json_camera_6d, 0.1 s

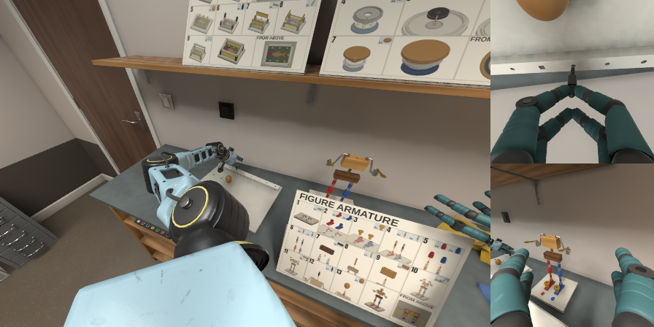R 514 94 387, -10 -55 83, 100 -6 8, 112, tips 19 -66 131, 19 66 131, -19 66 131, -19 -66 131. L -43 -10 924, 43 23 87, -79 -38 49, 2, tips 18 8 130, 19 -10 130, -19 -5 130, -19 6 130. Base. Head 72 38. Camera 652, 0 -78 -62
{"right": {"position": [0.514, 0.094, 0.387], "rotation": [-0.004, -0.831, -0.557, 0.995, -0.058, 0.078], "gripper": 0.112, "thumb": [0.019, -0.066, 0.131], "index": [0.019, 0.066, 0.131], "middle": [-0.019, 0.066, 0.131], "ring": [-0.019, -0.066, 0.131]}, "left": {"position": [-0.043, -0.010, 0.924], "rotation": [-0.446, 0.895, -0.020, -0.787, -0.381, 0.485], "gripper": 0.002, "thumb": [0.018, 0.008, 0.130], "index": [0.019, -0.010, 0.130], "middle": [-0.019, -0.005, 0.130], "ring": [-0.019, 0.006, 0.130]}, "base": [0.000, 0.000, 0.000], "head": [1.264, 0.668]}

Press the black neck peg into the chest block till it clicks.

{"right": {"position": [0.514, 0.094, 0.386], "rotation": [-0.005, -0.831, -0.557, 0.995, -0.058, 0.078], "gripper": 0.112, "thumb": [0.019, -0.066, 0.131], "index": [0.019, 0.066, 0.131], "middle": [-0.019, 0.066, 0.131], "ring": [-0.019, -0.066, 0.131]}, "left": {"position": [-0.034, -0.039, 0.884], "rotation": [-0.451, 0.892, -0.018, -0.782, -0.385, 0.491], "gripper": 0.000, "thumb": [0.018, -0.005, 0.124], "index": [0.019, 0.012, 0.119], "middle": [-0.019, 0.014, 0.119], "ring": [-0.019, -0.013, 0.119]}, "base": [0.000, 0.000, 0.000], "head": [1.264, 0.669]}
